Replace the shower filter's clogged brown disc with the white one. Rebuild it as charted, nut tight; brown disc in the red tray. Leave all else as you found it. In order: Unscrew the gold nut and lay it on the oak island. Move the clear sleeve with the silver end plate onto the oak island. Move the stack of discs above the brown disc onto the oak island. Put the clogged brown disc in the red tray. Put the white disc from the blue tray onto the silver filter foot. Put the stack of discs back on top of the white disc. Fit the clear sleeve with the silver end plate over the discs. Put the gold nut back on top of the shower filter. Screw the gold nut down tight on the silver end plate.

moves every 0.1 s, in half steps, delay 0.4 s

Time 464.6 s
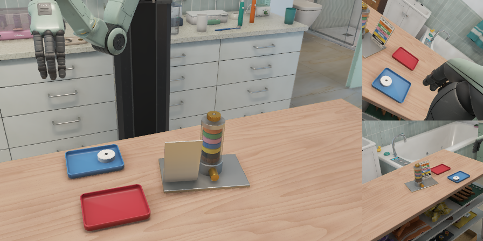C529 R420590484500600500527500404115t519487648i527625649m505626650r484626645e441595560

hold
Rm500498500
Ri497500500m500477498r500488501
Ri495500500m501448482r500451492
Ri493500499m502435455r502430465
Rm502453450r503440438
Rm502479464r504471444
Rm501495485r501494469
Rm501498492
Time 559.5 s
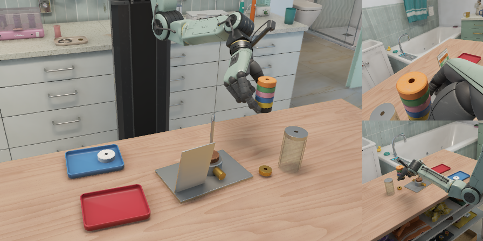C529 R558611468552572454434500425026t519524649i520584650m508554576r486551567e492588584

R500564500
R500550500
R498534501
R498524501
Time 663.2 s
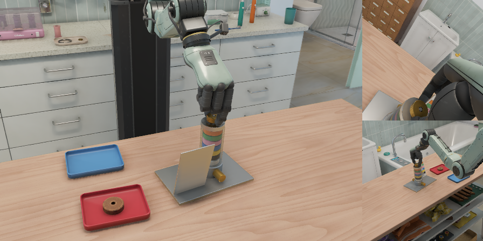C529 R523605442500600500535500406014t519532648i521579650m509552581r487549572e488573548

R500498500500500500500m500502499r500502499
hold
R500498500500502500500
R500498500500510500500
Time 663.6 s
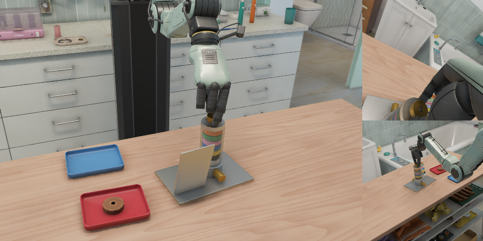C529 R523605442500600500511500401014t519532648i521579650m509552577r487550569e491574550

R500498500500520500500
R500498500500536500500
R500498500500548500500
R502498501499552502500
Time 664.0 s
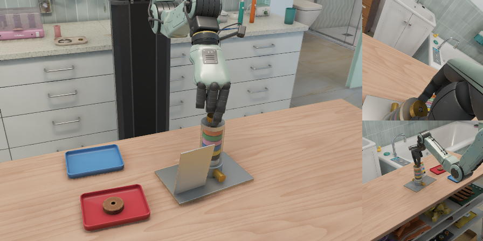C529 R523605442500600500509500400015t520532648i521579650m509554576r487552568e491574550

R500498500499554502500
R500498500500554500500
R500498500500552500500
R500498500499540502500
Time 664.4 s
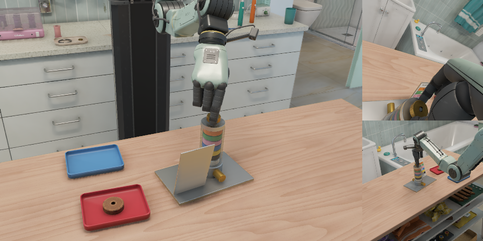C529 R523605442500600500479500402015t519532648i521579650m509554576r487552568e494573550

R500498500499524502500
R500498500502512501500
hold
hold
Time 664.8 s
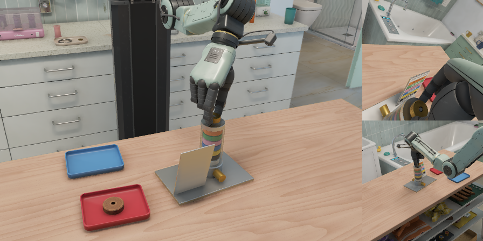C529 R523605442500600500443500418015t519532648i521578650m509554576r487552568e501569546

R500498500500508500500
R500498500500520500500
R500498500500536500500
R500498500500550500500t503516496r500500499
